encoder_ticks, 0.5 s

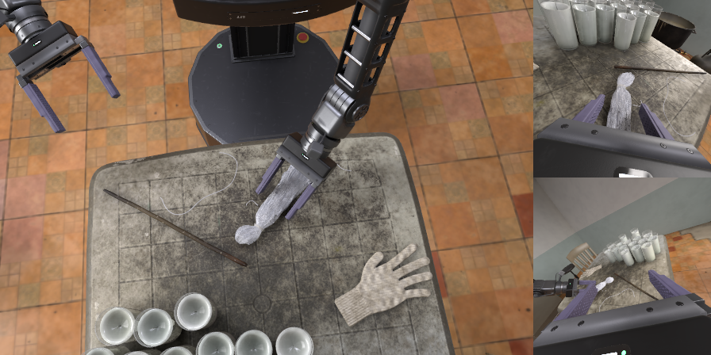R joints 41 2 -19 131 75 63 47, 439 -381 952, 83 43 -36, 37 -90 -22, 110. L joints -22 53 -17 110 127 29 19, 596 -46 757, 50 -56 -66, -75 -67 1, 74. Torso joints 497. Camera 840 -94 1645, -32 4 -95, 11 99 0
2516,2075,1835,3536,2904,2764,2581,110,1793,2654,1853,3294,3497,2374,2263,74,497

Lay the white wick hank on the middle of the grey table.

2516,2076,1835,3536,2904,2765,2581,110,1792,2689,1845,3280,3531,2395,2238,22,497
